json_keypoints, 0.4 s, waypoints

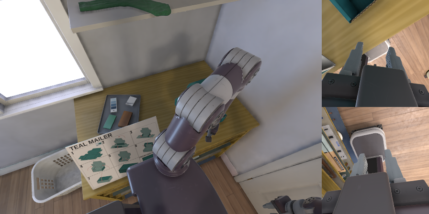R 395 -127 124, -7 0 -100, -1 -100 0, 38. L 313 291 125, -1 -1 -100, 69 -73 0, 49. Base. Head 68 56. Camera -30 67 895, 21 52 -83, 93 -38 0
{"right": {"points": [403.3, -126.6, 243.5, 395.4, -98.0, 123.7, 394.5, -155.7, 123.9]}, "left": {"points": [314.3, 291.4, 245.2, 336.6, 265.7, 125.1, 289.4, 315.6, 125.3]}, "base": [0.0, 0.0, 0.000], "head": [1.186, 0.978]}

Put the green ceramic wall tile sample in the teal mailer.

{"right": {"points": [402.9, -126.3, 243.5, 395.1, -97.7, 123.7, 394.3, -155.4, 123.9]}, "left": {"points": [246.6, 370.6, 241.2, 280.6, 355.6, 121.2, 212.5, 386.3, 121.3]}, "base": [-0.1, 0.0, 0.000]}
